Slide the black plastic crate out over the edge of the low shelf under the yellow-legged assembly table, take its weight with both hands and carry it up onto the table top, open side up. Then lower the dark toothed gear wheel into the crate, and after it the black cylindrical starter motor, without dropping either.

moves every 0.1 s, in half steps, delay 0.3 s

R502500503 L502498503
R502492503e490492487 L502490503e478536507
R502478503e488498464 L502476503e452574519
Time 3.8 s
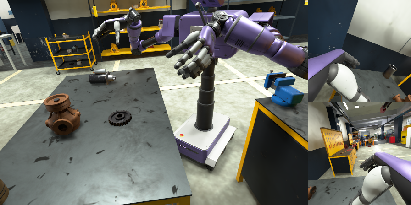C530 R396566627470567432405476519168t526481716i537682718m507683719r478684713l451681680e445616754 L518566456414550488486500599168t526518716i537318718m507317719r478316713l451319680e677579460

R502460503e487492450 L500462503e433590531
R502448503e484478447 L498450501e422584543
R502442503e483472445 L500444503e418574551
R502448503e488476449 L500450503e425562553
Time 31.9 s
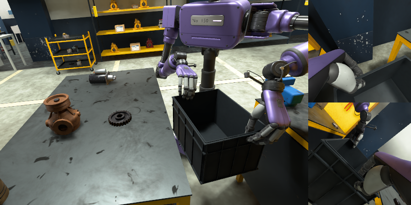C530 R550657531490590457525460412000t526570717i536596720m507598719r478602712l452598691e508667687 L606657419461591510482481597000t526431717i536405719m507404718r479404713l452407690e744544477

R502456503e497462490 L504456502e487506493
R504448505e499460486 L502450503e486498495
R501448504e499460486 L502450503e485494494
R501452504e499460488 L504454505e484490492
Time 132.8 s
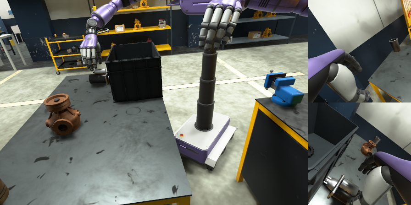C530 R370611616504599491498491400128t526504717i537659720m507660720r478660713l453660690e431496749 L553550453471592474536535586089t527476718i537360719m507360720r478359713l452355692e702524469

R508546504
R508566504502502496500i500496500m500495500r500495500e478528439
R507570502502502496500t500504501i500499500m500499500
R504568502503502498500t500510500i500495500m500498499
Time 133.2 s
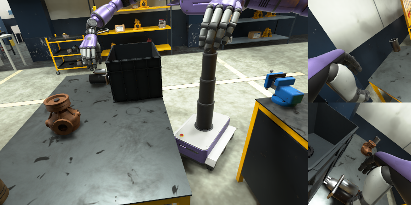C530 R370614617504600491498492400123t526507717i537657720m507657720r478657713l452657691e430497747 L553550453471592474536535586089t527476718i537360719m507360720r478359713l452355692e702524469

R506566505t500503500i500499500m500499500
R505558504t500506500i500496500m500497500
R505552504t500494500i500501500m499500500
R504546502m500501500
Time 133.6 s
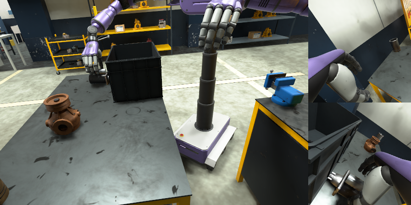C530 R371630617508599493497494400111t527516718i537652720m507653719r478654713l452654692e428503741 L553550453471592474536535586089t527476718i537360719m507360720r478359713l452355692e702524469

R502542503501502502500m500501500
R504536502t500498500e489530450
R502530503e489528450
R501524502e493528455
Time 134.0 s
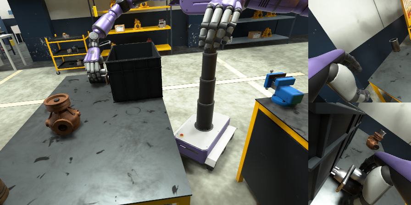C530 R372641617508599494497494400115t526512718i537653720m507653719r478654713l452654692e428508737 L553550453471592474536535586089t527476718i537360719m507360720r478359713l452355692e702524469

R502520503e494528459
R504512502e492524460
Re493518465
hold
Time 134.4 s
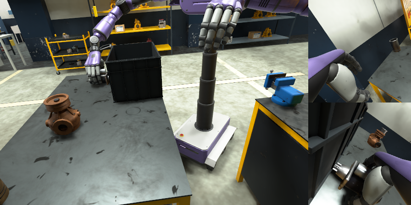C530 R372648617508599494496494400116t526511718i537653720m507653719r478654713l452654692e428511734 L553550453471592474536535586089t527476718i537360719m507360720r478359713l452355692e702524469

hold
Rt500504500i500496500m500496500r500496500l499500499
Rt500505500m500495500r500495500l499499499
Ri500496500m500495500r500495500l499500499
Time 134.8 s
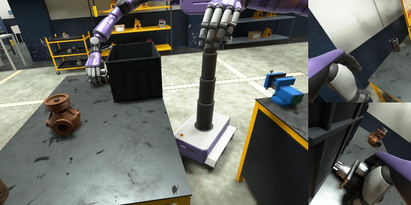C530 R372649617507600494496494400116t526511718i537653720m507653719r478654713l452654692e428511734 L553550453471592474536535586089t527476718i537360719m507360720r478359713l452355692e702524469

Rt500504500i500495500m500495500r500495500l499508498
Rt500504500m500495500r500495500 L502498503
Rt500504500i500495500m500495500r500495500
Rt500504500i500495500m500495500r500495500
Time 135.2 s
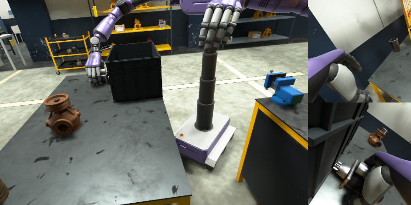C530 R372649617507600494497494400105t527516718i537648720m507647719r478648713l453649693e428511734 L553550453471592474536535586089t527476718i537360719m507360720r478359713l452355692e702524469

Rt500504500i500495500m500495500r500495500
Rt500504500i500495500m500495500r500495500
Rt500504500i500495500m500495500r500495500
Rt500504500i500495500m500499500r500495500
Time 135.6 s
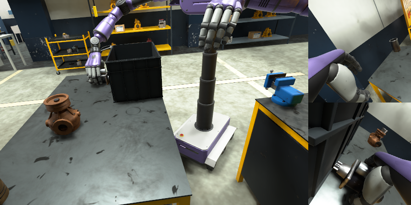C530 R372649617507600494496494400094t527521718i536641720m507641719r478642713l452656691e428511734 L553550453471592474536535586089t527476718i537360719m507360720r478359713l452355692e702524469

Rt500504500i500501500r499500500
Rt499504500r500501500
Rt499504500
hold
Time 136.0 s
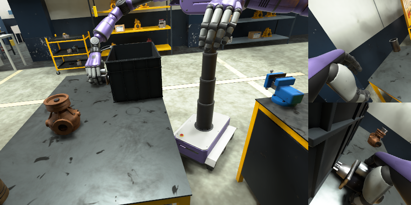C530 R372649617507600494496494400086t527525718i536638720m507638720r478638713l452656691e428511734 L553550453471592474536535586089t527476718i537360719m507360720r478359713l452355692e702524469

Rt500504499i500497499m500498499r500499500
Rt501517498i500489499m500494499r500497500l500501500
Rt502530495i500483498m500490498r500495499
Rt502534494i500481498m500489498r500495499l500499500
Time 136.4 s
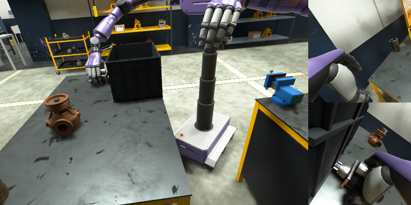C530 R372649617507600494496494400085t526528718i536640719m507639719r478640713l452656691e428511734 L553550453471592474536535586089t527476718i537360719m507360720r478359713l452355692e702524469

Rt502534494i500481498m500488498r500494499
Ri499480498
R501496502500500500500l500499500
hold
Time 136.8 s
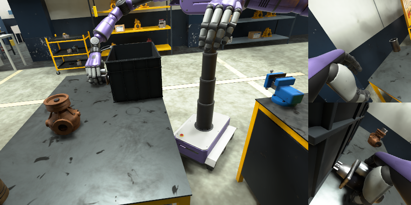C530 R372649617507600494497494400080t527531717i537638719m507637719r478639713l452655691e428511734 L553550453471592474536535586089t527476718i537360719m507360720r478359713l452355692e702524469

hold
Rt502534493l500499500
hold
hold
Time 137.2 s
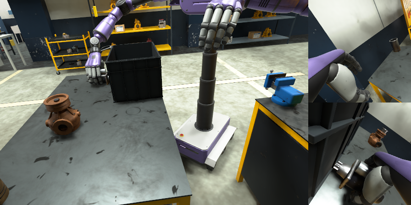C530 R372649617508600494497494400080t527531717i536637719m507637719r478638713l452654691e428511734 L553550453471592474536535586089t527476718i537360719m507360720r478359713l452355692e702524469

R501494502
hold
hold
R501492502
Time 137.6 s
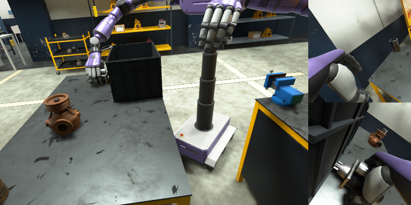C530 R372649617508600494497494400080t527531717i536637719m507637719r478638713l452653691e428511734 L553550453471592474536535586089t527476718i537360719m507360720r478359713l452355692e702524469

R501488502
R501484502
R501480502
R500474500
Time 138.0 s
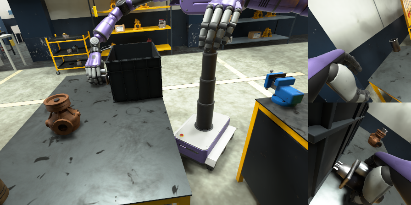C530 R372649617508600494497494400080t527531717i536638719m507637719r478638713l452653691e428511734 L553550453471592474536535586089t527476718i537360719m507360720r478359713l452355692e702524469

R498468501
R498464501
R497460500
R498458497
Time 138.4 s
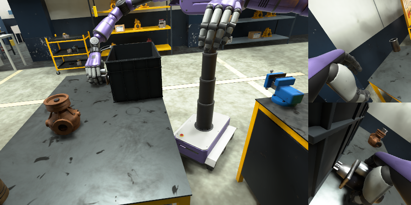C530 R372649617508599494497494400080t527530718i536638720m507637720r478638713l452653691e428511735 L552550453471592474536535586089t527476718i537360719m507360720r478359713l452355692e702524469

R499458496
R502444499
R503450500
hold
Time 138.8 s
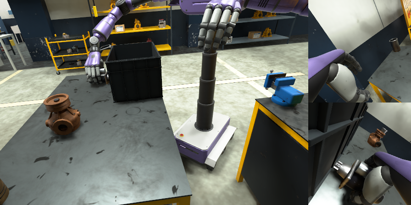C530 R370647617508600494497494400081t527530718i536637720m507637720r478638713l452653691e428510735 L552550453471592474536535586089t527476718i537360719m507360720r478359713l452355692e702524469

hold
R498462501
R493442498
R489420496
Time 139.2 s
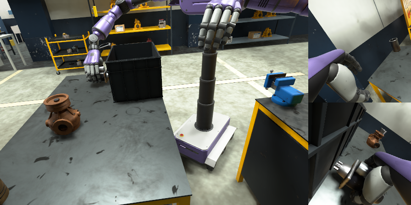C530 R371644617508600494497495400081t527530718i536638720m507637720r478638713l452653691e428509736 L552550453471592474536535586089t527476718i537360719m507360720r478359713l452355692e702524469

R490410497e490476480
R490400497e489470479
R489396496
R488386494
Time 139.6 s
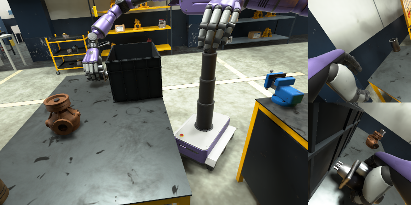C530 R368635616508600494496494400081t527530718i536638720m507637720r478638713l452653691e428505738 L552550453471592474536535586089t527476718i537360719m507360720r478359713l452355692e702524469

R492380496
R496376495
R496374495e491472482
R499376496e488478474 Le486506498
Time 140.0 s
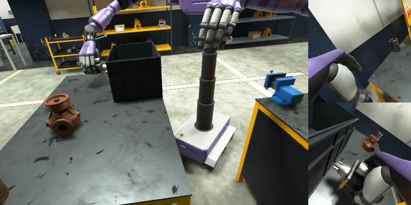C530 R365617615508600494496495400081t527530718i536637720m507637720r478638713l452653691e428498741 L552550453471592474536535586089t527476718i537360719m507360720r478359713l452355692e702523469

R500376493e490476477
R502376493e487482470 Le486504498
R504374492e487478470
R507372490e485484464
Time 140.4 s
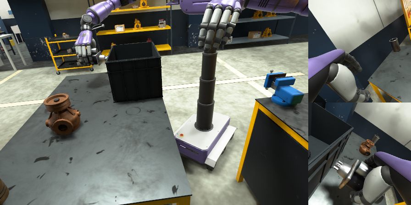C530 R364599614507600494496494400081t527530718i536638720m507637720r478638713l452653691e429492745 L552550453471592474536535586089t527476718i537360719m507360720r478359713l452355692e702524469

R509374488e483478465
R511376489e484480462
R517378487e484478459
R529382478e483480458
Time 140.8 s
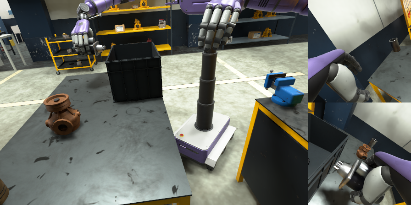C530 R364578612508600494496494400081t528530718i536637720m507637720r478638713l452653691e430487748 L552550453471592474536535586089t527476718i537360719m507360720r478359713l452355692e702523469

R544390469e484482459
R564410458e483484458
R576428452e482482453
R583450451e483486458
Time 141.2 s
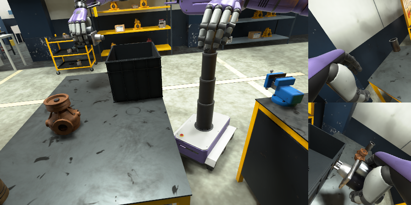C530 R369557608508600494496494400081t527530718i536637720m507637720r478638713l452653691e430484748 L552550453471592474536535586089t527476718i537360719m507360720r478359713l452355692e702523469

R585462453e482490453
R585468453e481492452
R587472453497496500500e481496452
R589472452e480492447
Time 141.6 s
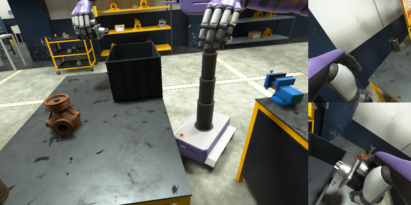C530 R386550597507600495496495400081t527530718i536637720m507637720r478638713l452653691e430482747 L552550453471592474536535586089t527476718i537360719m507360720r478359713l452355692e702523469

R590472453e481486449
R589472455e480488445
R587470456e480490445
R587470456496496501500e479492440
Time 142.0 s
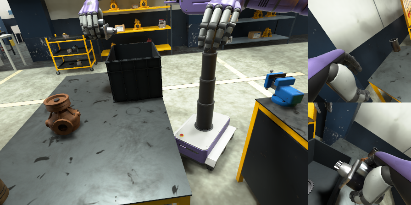C530 R404551586508600495497496400081t528530718i536638720m507637720r478638713l452653691e428481744 L552550453471592474536535586089t527476718i537360719m507360720r478359713l452355692e702523469

R588472457e480490437
R590474459e480490435
R590480459e481486429
R585494460e481490426
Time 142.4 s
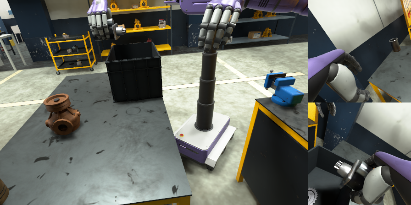C530 R419550578507600495498495400081t528530718i536637720m507637720r478638713l452653691e426479738 L552550453471592474536535586089t527476718i537360719m507360720r478359713l452355692e702523469

R579510465e482496428
R568530470497496500500e484508429
R556546477e486516435
R539552485e489514446
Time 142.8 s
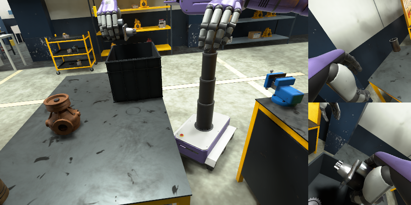C530 R437553568507600495498495400081t528530718i536637720m507637720r478638713l452653691e424478728 L552550453471592474536535586089t527476718i537360719m507360720r478359713l452355692e702523469

R527546492e491514459
R516534498e493516465
R511522501e494516469
R505502504e495514471
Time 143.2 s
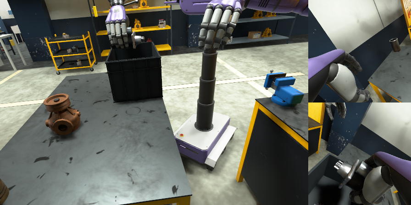C530 R448569562508600496499496400081t528530718i536638720m507637720r478637713l452653691e422481721 L552550453471592474536535586089t527476718i537360719m507360720r478359713l452355692e702523469

Re496506475 Le486510501
hold
hold
R504494505e494504469 Le489504499
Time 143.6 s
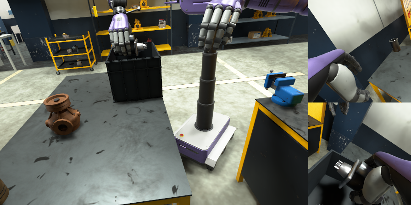C530 R449576561508600495500495400081t528530718i536637720m507637720r478637713l452653691e422483720 L552550453471592474536535586089t527476718i537360719m507360720r478359713l452355692e702523469

R504514505e495514464
R505540506e494520462
R504550505e494516466
R501556504e494528459 Le484504499
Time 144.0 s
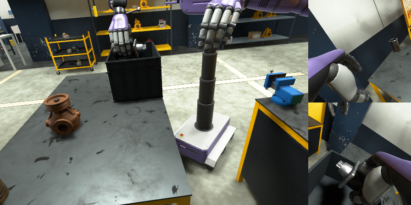C530 R449579561508600495499495400083t529529718i536639720m507638720r478638713l452653691e422485719 L553550453471592474536535586089t527476718i537360719m507360720r478359713l452355692e702523469

R504560505e495526461
R504564505e496536455 Le487506500
R504566505e496532462
R504562502e498532461
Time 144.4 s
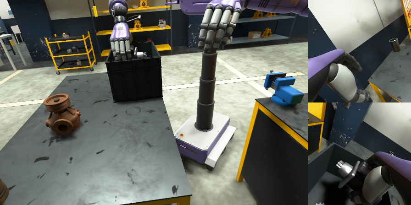C530 R449594561509600495500495400083t529529718i536639720m507638720r478638713l452653691e421490716 L552550453471592474536535586089t527476718i537360719m507360720r478359713l452355692e702524469

R502558503e499534463
R504552502e499532463
R505548504e499532463
R505544504e502540460
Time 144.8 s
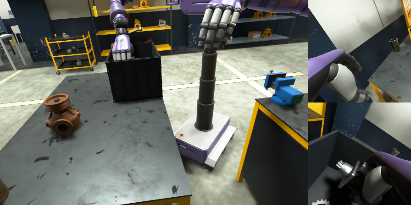C530 R449615561509599496500496400082t529529718i536639720m507638720r478638713l452653691e421498712 L552550453471592474536535586089t527476718i537360719m507360720r478359713l452355692e702523469

R504538505e504538462
R502530503e504532462
R504526505e504530462
R505520504e503528465
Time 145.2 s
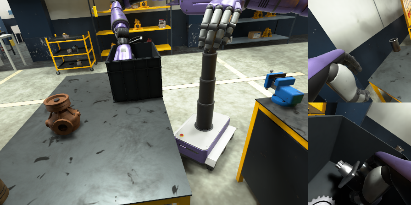C530 R449629561509599496500496400083t529529718i536639720m507638720r478638713l452653691e422505708 L552550453471592474536535586089t527476718i537360719m507360720r478359713l452355692e702524469

R505516504e503526465
R505510504e503522465
R505506506e503518465
R505504506e503518465
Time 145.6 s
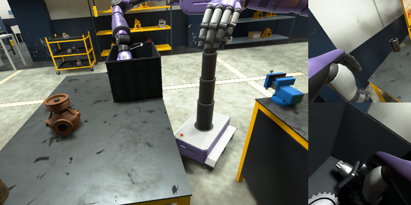C530 R448640561509599495500495400082t529529718i536639720m507638720r478638713l452653691e422511705 L552550453471592474536535586089t527476718i537360719m507360720r478359713l452355692e702524469

R503510508e502514463
Re500510460
R503508508e500508457
Re499504453
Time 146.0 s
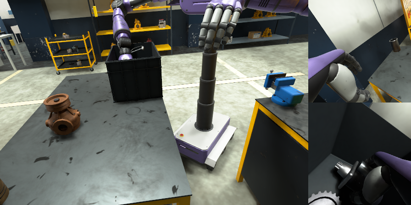C530 R449644560507599493500493400083t529528718i536637720m507636719r478636712l452653691e423514706 L553550453471592474536535586089t527476718i537360719m507360720r478359713l452355692e702524469

Re497500450
Re498498448
Re497498447
R501478502500500500500
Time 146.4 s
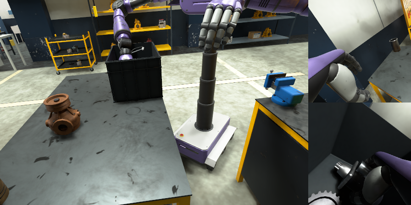C530 R449644560507599492500492400083t529527718i536637720m507635719r478636712l452653691e423515707 L553550453471592474536535586089t527476718i537360719m507360720r478359713l452355692e702524469

hold
hold
hold
hold
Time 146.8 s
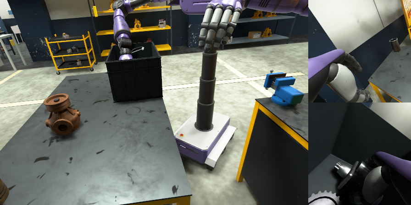C530 R447643560507599491499491400083t528528718i536638720m507636720r478637712l452653691e424515708 L552550453471592474536535586089t527476718i537360719m507360720r478359713l452355692e702524469

R505474504498500501500
hold
R502476503500500500500
hold
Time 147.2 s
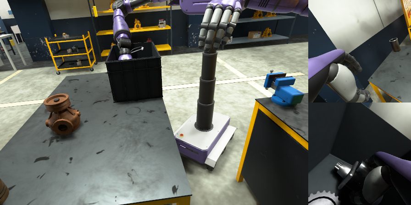C530 R448643560507599491499491400083t528528718i536638720m507636720r478637712l452653691e424515708 L552550453471592474536535586089t527476718i537360719m507360720r478359713l452355692e702524469

hold
hold
R507496502t501525496i500487498m500493498r500497500l500499500
Rt500506500i500497500m500498500r500499500l500499500
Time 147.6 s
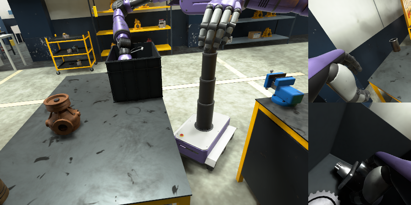C530 R447643560507599492499492400083t528528718i536638720m507636720r478637712l452653691e423515707 L552550453471592474536535586089t527476718i537360719m507360720r478359713l452355692e702524469

Rt500499500i500502500m500502500r500502500l500502500
Rt500499500i500503500m500503500r500503500l501500501
Rt500500499i500505500m500505500r500505500l500504500
Rt500499499i500506500m500506500r500506500l500505499
